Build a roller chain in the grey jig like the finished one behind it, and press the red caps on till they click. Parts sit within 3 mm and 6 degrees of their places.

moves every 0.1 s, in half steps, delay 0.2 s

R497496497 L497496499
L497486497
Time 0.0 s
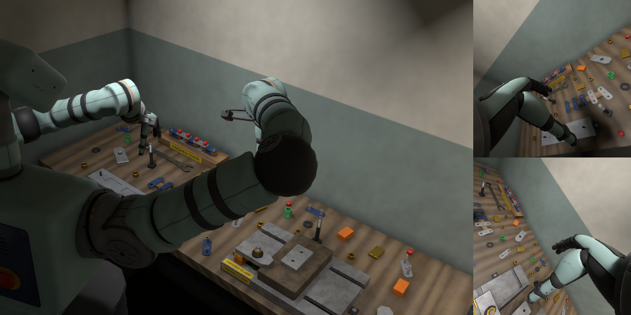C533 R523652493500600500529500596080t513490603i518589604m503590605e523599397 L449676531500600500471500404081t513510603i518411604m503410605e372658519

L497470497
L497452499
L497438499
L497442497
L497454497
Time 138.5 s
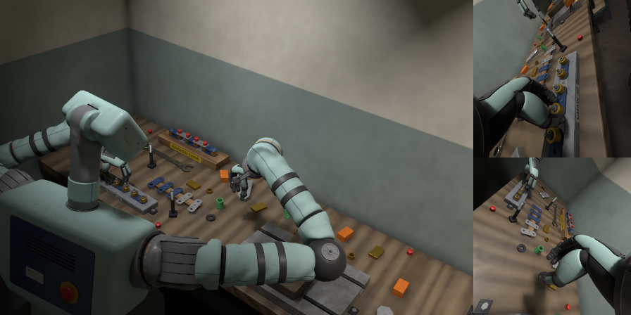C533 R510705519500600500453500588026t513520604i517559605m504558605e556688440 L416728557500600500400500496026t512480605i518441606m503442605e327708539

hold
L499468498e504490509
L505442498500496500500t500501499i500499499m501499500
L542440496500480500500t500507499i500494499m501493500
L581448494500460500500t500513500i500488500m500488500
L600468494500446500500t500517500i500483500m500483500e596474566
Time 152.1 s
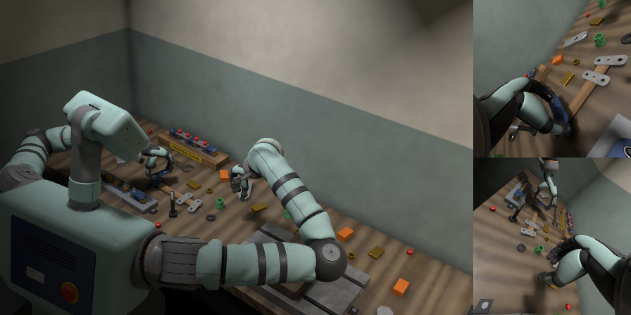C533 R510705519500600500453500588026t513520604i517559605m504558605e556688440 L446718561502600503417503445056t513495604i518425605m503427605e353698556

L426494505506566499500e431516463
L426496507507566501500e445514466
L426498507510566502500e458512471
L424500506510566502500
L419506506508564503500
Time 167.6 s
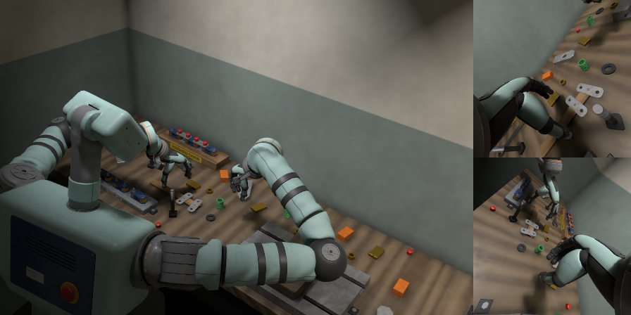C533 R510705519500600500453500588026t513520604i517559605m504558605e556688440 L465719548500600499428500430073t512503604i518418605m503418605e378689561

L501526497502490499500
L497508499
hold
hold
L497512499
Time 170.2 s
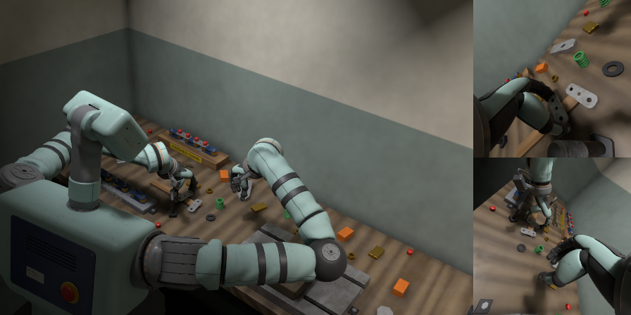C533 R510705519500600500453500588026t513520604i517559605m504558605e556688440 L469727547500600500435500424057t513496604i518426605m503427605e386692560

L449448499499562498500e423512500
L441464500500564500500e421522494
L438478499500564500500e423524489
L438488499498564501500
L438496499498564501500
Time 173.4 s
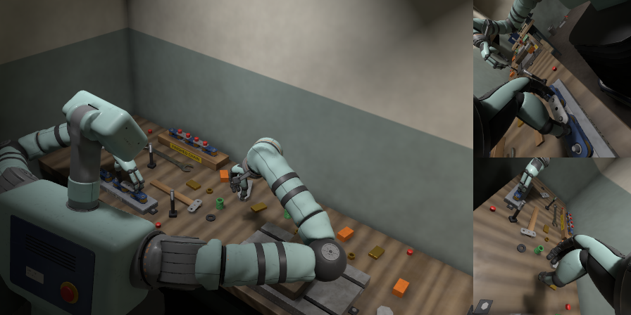C533 R510705519500600500453500588026t513520604i517559605m504558605e556688440 L428724548502600502418500558061t512498604i518423605m503425605e342704550

Lt500503500
hold
hold
R487498506500504500500t500494500i500506500m500506500 L499482498500498500500
R466498518500512500500t500489500i500511500m500512500 L499454498500496500500
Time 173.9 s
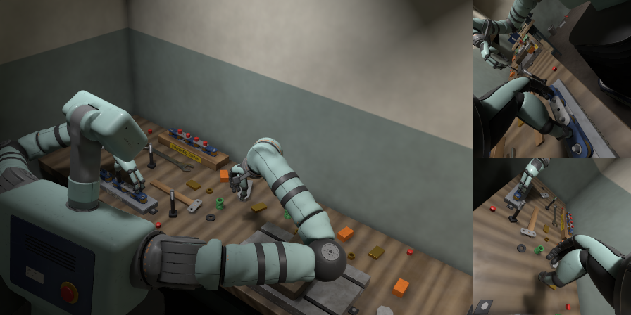C533 R510705519500600500453500588026t513520604i517559605m504558605e556688440 L428724548502600502418500558069t512502604i518420605m503420605e342704550

R445500529500526500500t500484500i500516500m500517500 L497422503500490500500
R427502542500542500500t500482500i500518500m500518500 L495392509500480500500
R418500546500554500500t500485500i500514500m500514500e468480604 L493386527498470501500
R418500546502558499500e457474609 L490396555497464499500
R425512543503558501500 L486426585497460499500
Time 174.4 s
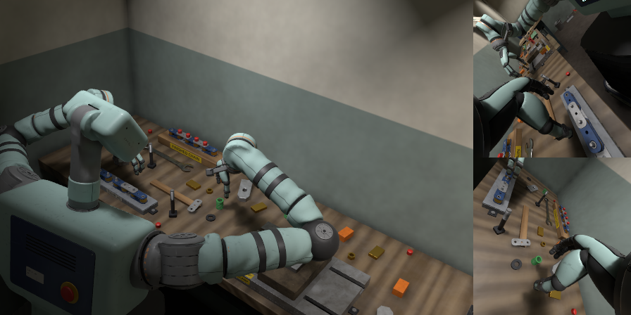C533 R497706528500600499477501597061t512503605i517577606m504577605e554685453 L427705550501600503412500548069t512501604i518419605m503420605e342692552

R431532538503558501500 L482466611497456499500
R445554529502556499500 L480490625500456500500
R466572518502548499500 L477498629501458502500
R484570507501534502500 L479500624501462502500
R496550500501518502500 L484500615503468501500
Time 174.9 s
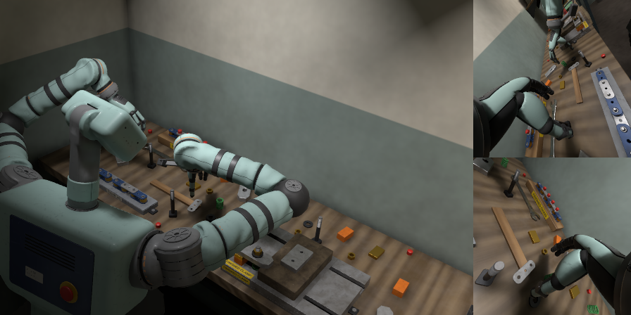C533 R479719539500600500534500594073t512496605i517582605m504582605e537679482 L422692582501600499400501506069t512501604i518419605m503420605e343681553

R500528496502508499500 L488504594503476501500
R500510496 L491508563503484501500
L493510534503492501500
L497504512
hold
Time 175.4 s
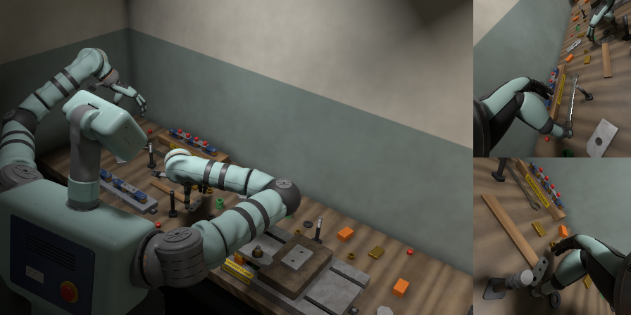C533 R478727539500600500543499590073t512496605i517582605m504582605e535682485 L419693604500600499401500486069t512501604i518419605m503420605e350681556

hold
hold
hold
hold
R503496497 L502498495
R505496496
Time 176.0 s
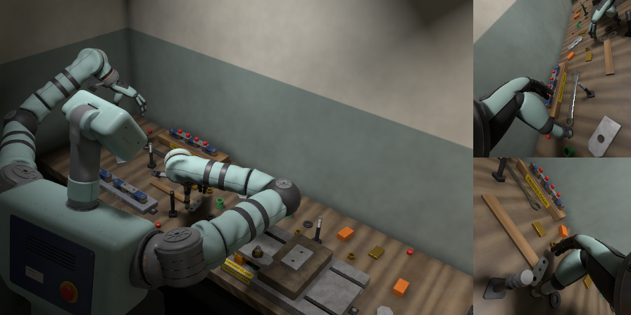C533 R478726539500600500543500590073t512496605i517582605m504582605e535682485 L419694605500600500401500486069t512501604i518419605m503420605e350681556

hold
hold
L501496497
R498500496
R498512496
R499524498t500502500i500498500m500499500
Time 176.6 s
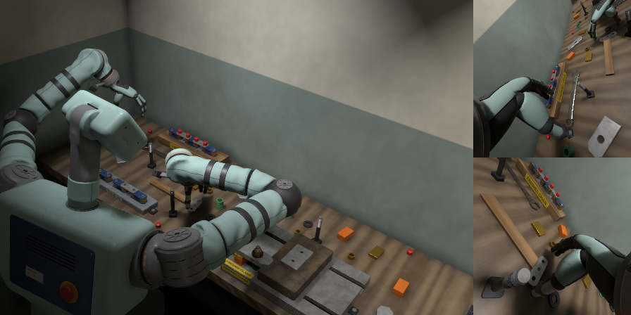C533 R478726539500600500543500590073t512496605i517582605m504582605e536682484 L419694605500600500401500486069t512501604i518419605m503420605e350681556

R502526499t500504500m500498500
R501522497t500502500
Rt500503500i500498500m500498500
Rt500499500i501500500m499500500
R498498496i500501500m500501500
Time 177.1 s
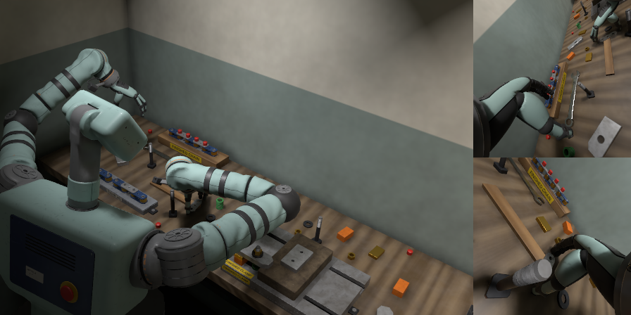C533 R478733539500600500543500590068t513499605i517580605m504580605e536687485 L419694605500600500401500486069t512501604i518419605m503420605e350681556

Rt500504500i500496500m500495500
R501498497t500509500i500490500
Rt500510500
Rt500503500i500496500m500495500
Rt500498500i500502500m500495500
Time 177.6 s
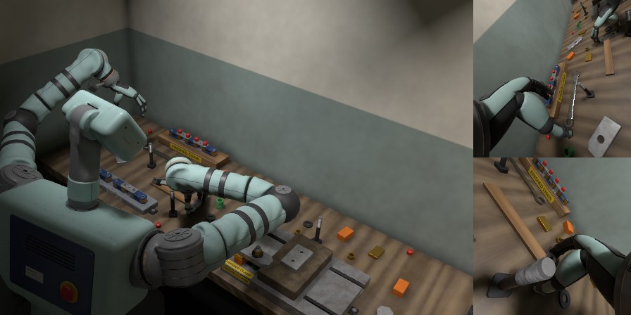C533 R478733539500600500543500590059t512504605i518574605m503576605e536687485 L419694605500600500401500486069t512501604i518419605m503420605e350681556

Rt501500500i500499500m500500501
Rt501505500i500497500m500501500
Rt501511500i500493500m500499500
Rt500510500
Rt500510500i500493500m500497500
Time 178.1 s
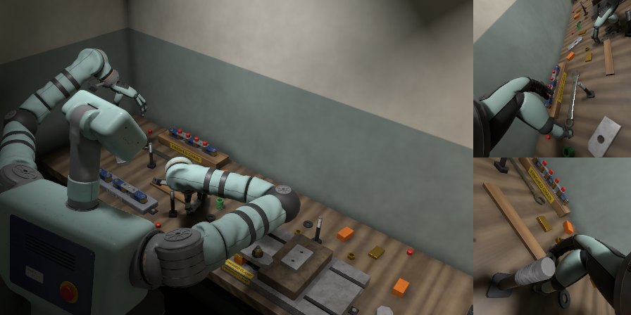C533 R478733539500600500543500590058t513504605i518575605m503574605e536687485 L419694605500600500401500486069t512501604i518419605m503420605e350681556

Ri499492500
hold
hold
R501472497500498500500e502494499
R499444498500492500500
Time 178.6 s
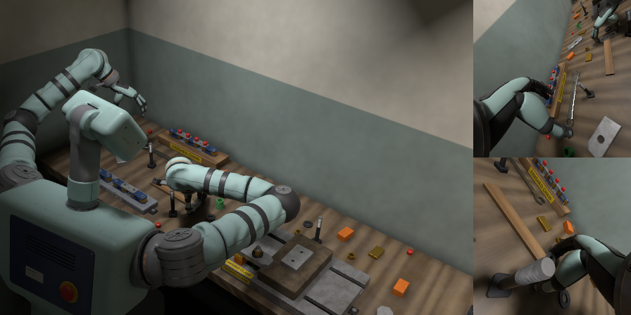C533 R478733539500600500543500590056t512504605i518575605m503573605e536687485 L419694605500600500401500486069t512501604i518419605m503420605e350681556

R491418500500482500500
R479400503500470500500
R455408512500460500500 L500496496
R426430521500454500500
R402462527500448500500e446522551
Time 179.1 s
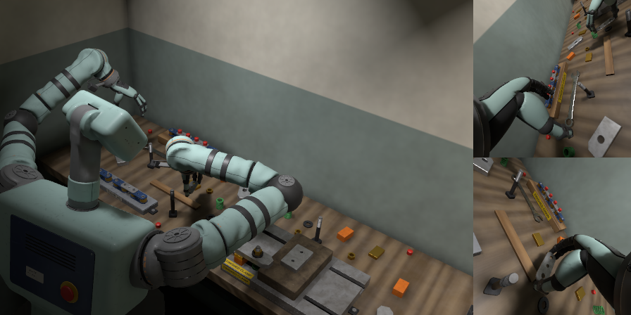C533 R475714540500600500526500597056t512504605i518575605m503573605e536678484 L419694605500600500401500486069t512501604i518419605m503420605e350681556

R393486531501446502500e437544555
R390498533501444502500e429548552
R389500531501442502500e422544546
R386498530501442502500e416540543
R386500530501444502500e409534537
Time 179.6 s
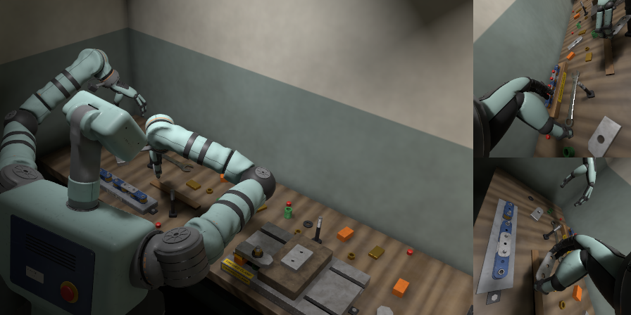C533 R443707550501600499469501595056t512504605i518575605m503573605e516683500 L419694605500600500401500486069t512501604i518419605m503420605e350681557

R389506531503448501500e404530530
R394516528503454501500
R421542520503464501500
R453562513503472503500
R479558503501484502500
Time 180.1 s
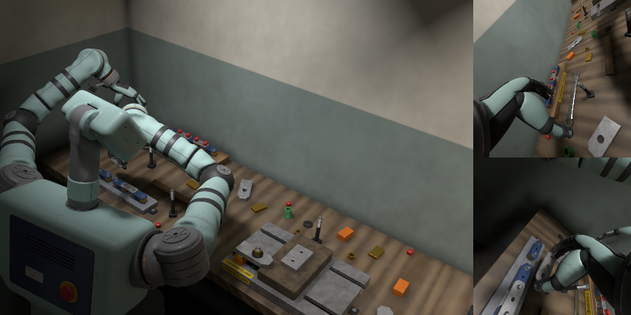C533 R417710558501600499432501573056t512504605i518575605m503573605e495688507 L419694605500600500401500486069t512501604i518419605m503420605e350681557

R495542498501492502500
R501520497
R500504496
hold
hold
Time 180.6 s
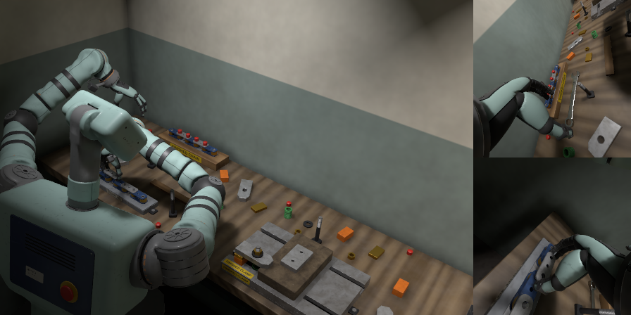C533 R412722560500600500424500565056t512504605i518575605m503572605e490698507 L419694605500600500401500486069t512501604i518419605m503420605e350681557

R501500497503500501500
R501502497507498501500
R501502497
hold
R501502497
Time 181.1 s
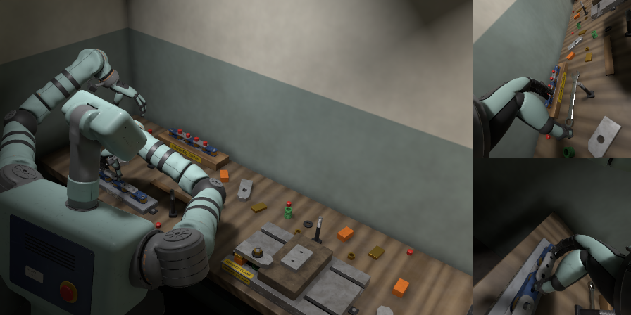C533 R412723560499600503423497564056t512504605i518575605m503572605e490699506 L419694605500600500401500486069t512501604i518419605m503420605e350681557

R501504497
hold
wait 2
Rt500505500i500496500m500499500
Rt500501500i500499500m500499500
Rt500499500i500501500m500501500
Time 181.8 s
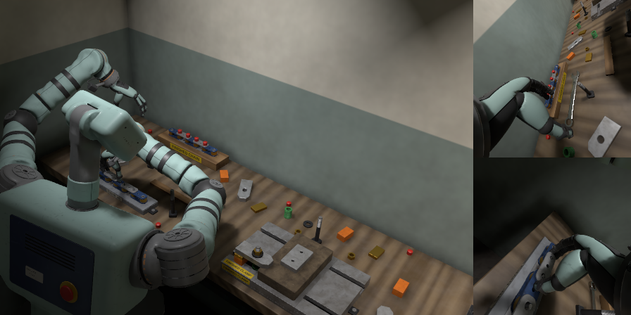C533 R412724560499600503423497564056t512504605i518575605m503573605e490700506 L419694605500600500401500486069t512501604i518419605m503420605e350681557

Rt500498500i500502500m500502500
Rt500498500i500503500m500503500
Rt500497500i500503500m500504500
Rt500496500i500503500m500506500
hold
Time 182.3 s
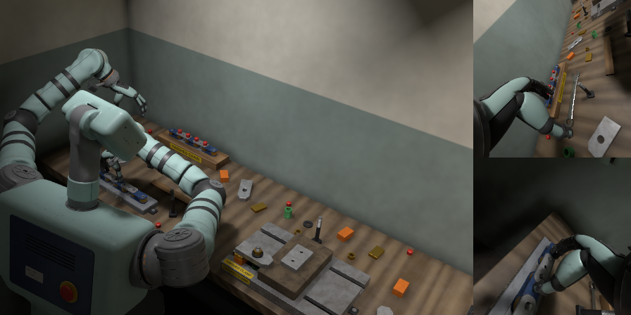C533 R412724560499600503423497564061t512502604i518577605m503575606e490700506 L419694605500600500401500486069t512501604i518419605m503420605e350681557

hold
hold
R501482497
R503454497500502500500
R518428492500508500500t501506500i500494500m500495500
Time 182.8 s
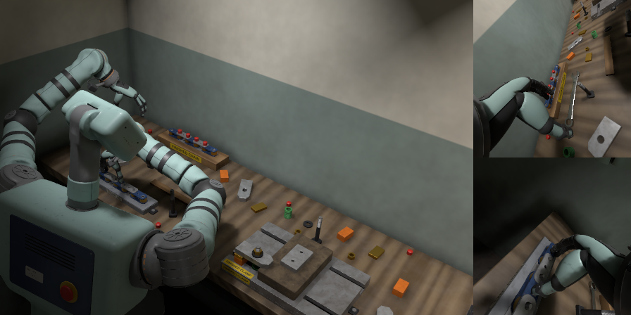C533 R412723560499600503423497564069t512498604i518580605m503580606e490699506 L419694605500600500401500486069t512501604i518419605m503420605e350681557

R544412485500516500500t501511500i500489500m500489500
R575428477498522501500t500512500i500488500m500488500
R604462468499526503500t500512500i500488500m500488500
R620488465498530501500t500511500i500489500m500488500
R627496464498532501500t500510500i500495500m500494500e601506456
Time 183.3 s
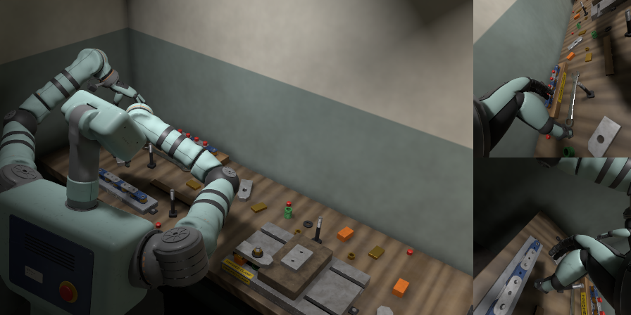C533 R424706556499600503433497574048t513508605i518569605m503570606e499689506 L419694605500600500401500486069t512501604i518419605m503420605e350681557

R626498463498534501500t500503500i500495500m500494500e597506447
R624498463497536499500t500503500e592498441
R624498463497538499500
R626498463497540499500t500506499i500495499m500497499
R626498463497540499500t500501500i500499500m500500499
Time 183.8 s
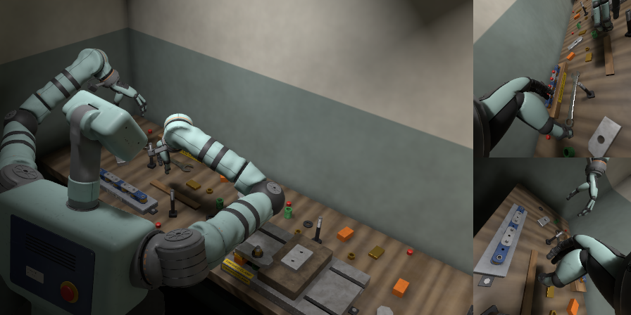C533 R462706546499600503464497593028t513518605i518559605m503559606e532688488 L419694605500600500401500486069t512501604i518419605m503420605e350681557

R627498464498542501500i500501500m500501500
R625500465498544501500t500499500e559492412
R624498463497544499500e547492415
R624498463497546499500
R627498464497546499500
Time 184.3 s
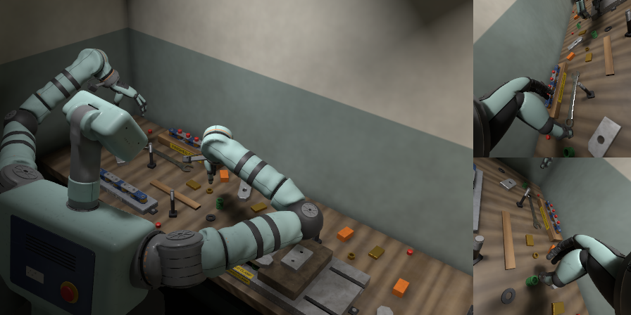C533 R493706537499600503499497600027t513520604i518559605m503559605e547685469 L419694605500600500401500486069t512501604i518419605m503420605e350681557

R627498464497546499500
R627498464498548501500
R624500463500548500500
R624500463499546498500
R625498465497546499500
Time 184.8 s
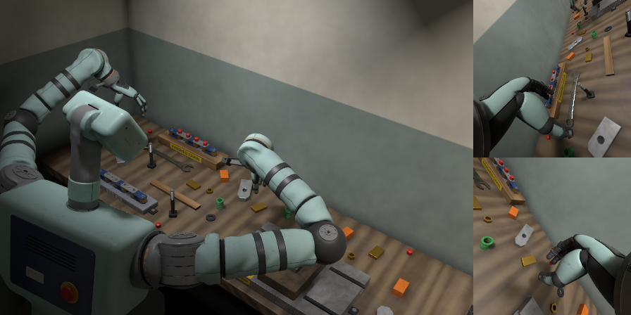C533 R531706526499600502546499589027t513520604i518559605m503559605e556678440 L419694605500600500401500486069t512501604i518419605m503420605e350681557

R625498465497546499500
R625498465499546498500
R626498463499544498500
R624498463499542498500
R624500463499542498500
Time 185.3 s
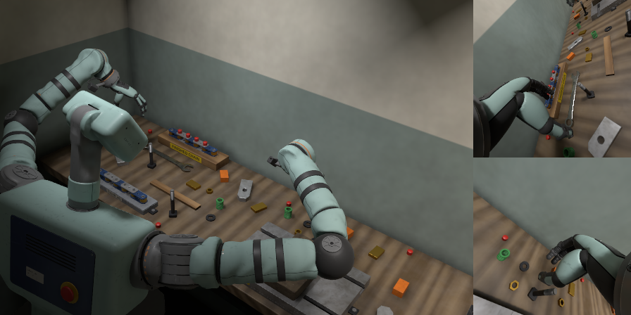C533 R566705516499600501579500561027t513520604i518559605m503559605e555674427 L419694605500600500401500486069t512501604i518419605m503420605e350681557

R625500465499540498500
R625498465499538498500
R624498463499538498500
R624498463499536498500
R620506465498532496500
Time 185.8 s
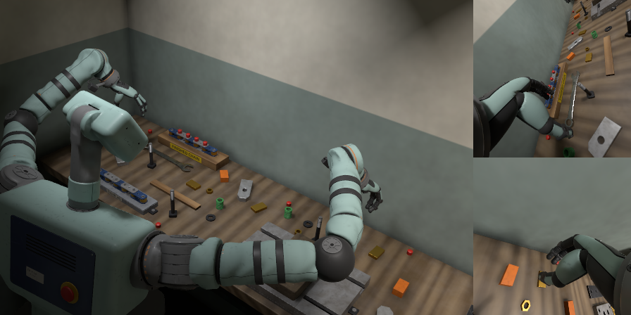C533 R597705508499600501595501531027t513520604i518559605m503559605e555674427 L419694605500600500401500486069t512501604i518419605m503420605e350681557

R617520467498530496500
R593548473498526496500
R558580482498522496500
R528586489498518496500
R508566494501510497500
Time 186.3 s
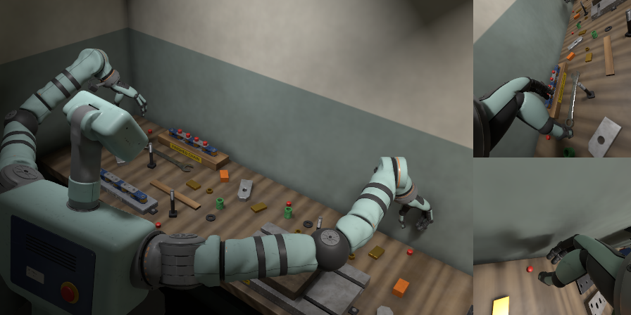C533 R626713499499600500600501504027t513520604i518559605m503559605e556680440 L419694605500600500401500486069t512501604i518419605m503420605e350681557

R500540496501504497500
hold
R496500500
hold
hold
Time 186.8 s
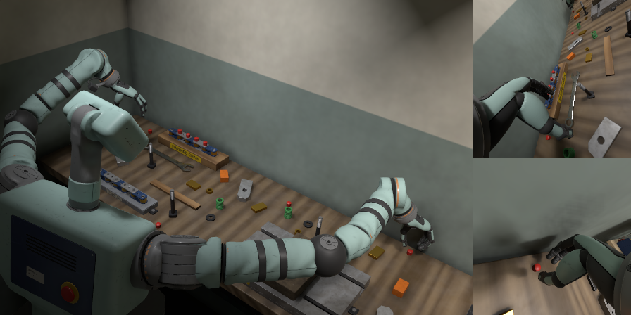C533 R629726498500600500600500497027t513520604i518559605m503559605e556686442 L419694605500600500401500486069t512501604i518419605m503420605e350681556

hold
hold
R495496498
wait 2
R499512503
R502526505t500502500i500497500m500497500
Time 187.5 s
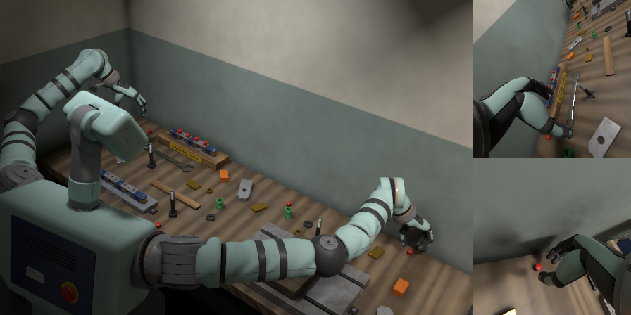C533 R629726499500600500600500497027t513520604i518559605m503559605e556686442 L419694605500600500401500486069t512501604i518419605m503420605e350681557

R502528504t500503500m500498500
R498524501t500501500i500498500m500498500
R497512497t500503500i500498500m500499500
Rt500500501i500499500
hold
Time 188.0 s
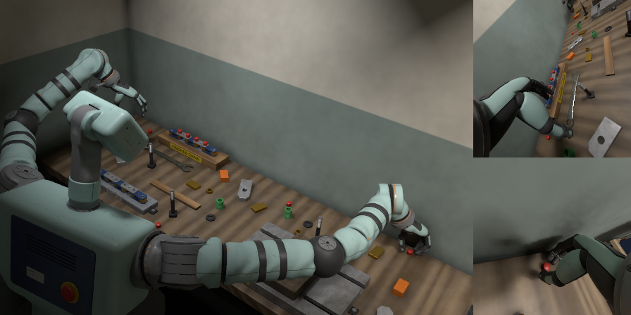C533 R629733500500600500600500497023t513522604i518557605m503557605e555689444 L419694605500600500401500486069t512501604i518419605m503420605e350681557

Rt500501500i500497500m500497500
Rt500506500i500495500m500495500
Rt500507500i500495500m500495500
Rt500506500i500495500m500494500
Rt500506500i500495500m500494500
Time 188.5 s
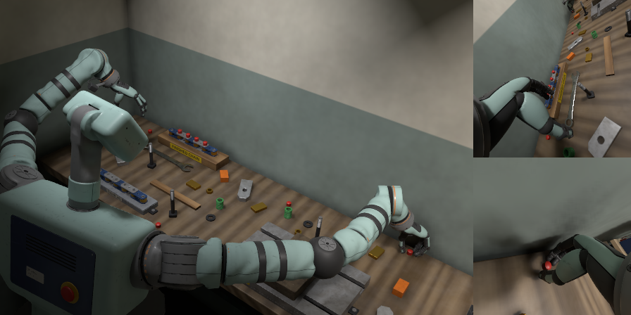C533 R629734500500600500600500497018t513523605i518554605m503555606e555690444 L419694605500600500401500486069t512501604i518419605m503420605e350681557

Rt500501500i500499500m500494500
Rt500501499m500494499
Rt500506498i500496499m500499499
Rt501511497i499493498m500499499
Rt500509498i500495499m500501499
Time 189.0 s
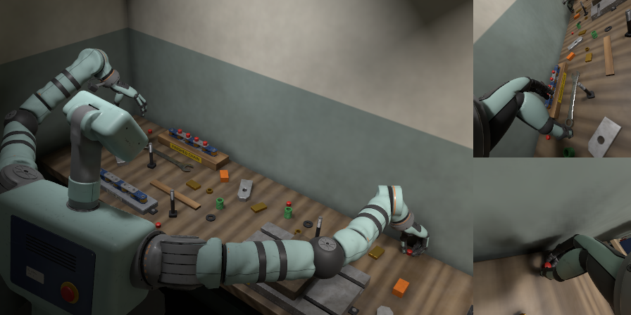C533 R629733500500600500600500497009t513527605i518551606m503547606e555690444 L419694605500600500401500486069t512501604i518419605m503420605e350681557

Rt500507498m501499499
Rm501498499
Ri499495498
hold
hold
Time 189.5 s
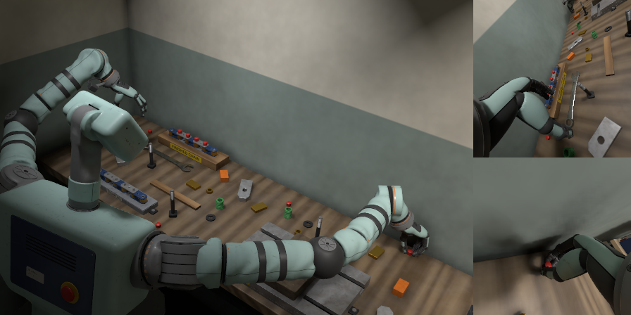C533 R629733500500600500600500497008t513529605i519550606m504549606e555690444 L419694605500600500401500486069t512501604i518419605m503420605e350681557

R497470499
R497440499500498500500
R489412500500494500500
R477394502500492500500
R449400508500490500500
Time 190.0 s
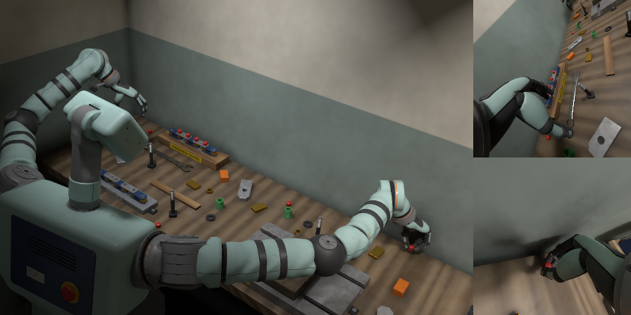C533 R629725500500600500600500498008t512528605i518550606m504549606e556685443 L419694605500600500401500486069t512501604i518419605m503420605e350681557

R419420515500486500500t501507498
R395454519500484500500t501508498m500497499e502474462
R381484523499484503500i500495499e501480462 Le511506504
R375498524499484503500
R374500527499482503500
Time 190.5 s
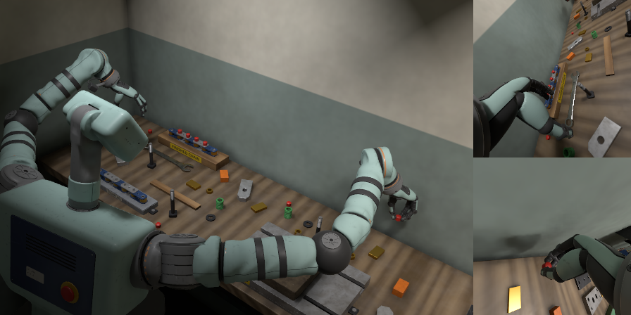C533 R609705504501600500599499510008t513529605i518550606m504549606e556676433 L419694605500600500401500486069t512501604i518419605m503420605e351682556

R374498527502480504500i499494498
R373498525502480504500
R371498526499480503500
R373500525499478503500
R374500527499478503500
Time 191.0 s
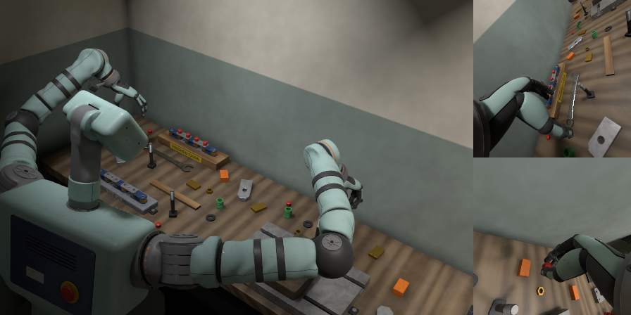C533 R575705512501600500596499528008t513529605i518550606m503549606e556674431 L419694605500600500401500486069t512501604i518419605m503420605e351682557

R372500527499478503500
R372498527499478503500
R373498525500478504500
R373498525501478502500
R373498525501478502500
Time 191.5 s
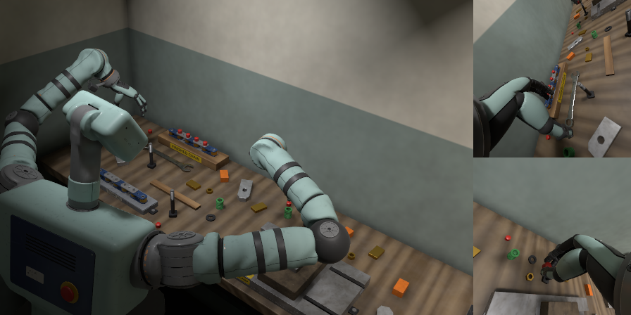C533 R544706519501600500589499545008t513529605i518550606m503549606e555674441 L419694605500600500401500486069t512501604i518419605m503420605e351682557

R371498526499476503500
R373498525499476503500e460492595
R374496527501478502500e454492593
R373496525501480502500e442474590
R375498524501480502500e433470585
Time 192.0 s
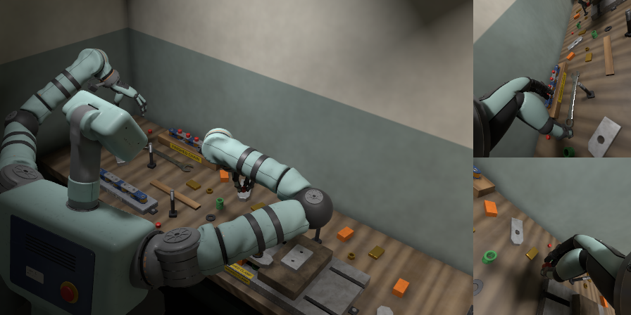C533 R506706528501600500576500565008t513529605i518550606m503549606e545669469 L419694605500600500401500486069t512501604i518419605m503420605e351682557

R377498523501480502500e425482582
R377496523499480503500e419492578
R375496524501482502500e413502575
R375498524501482502500
R377498525501482502500
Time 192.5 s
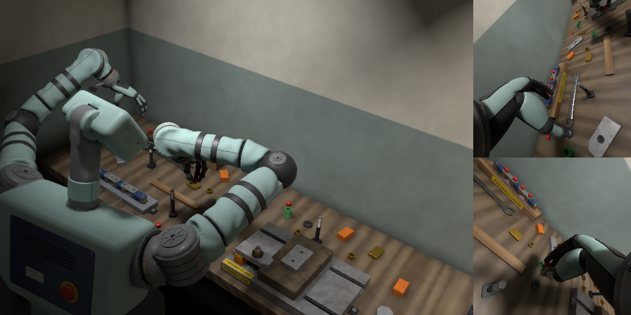C533 R475705535501600500564500577008t513529605i518550606m503549606e528662488 L419694605500600500401500486069t512501604i518419605m503420605e351682557

R377500525501484502500e401518552
R381506523502486504500e403530544
R403536518502488504500e421548534
R432562511501490502500e445566525
R465562505501494502500
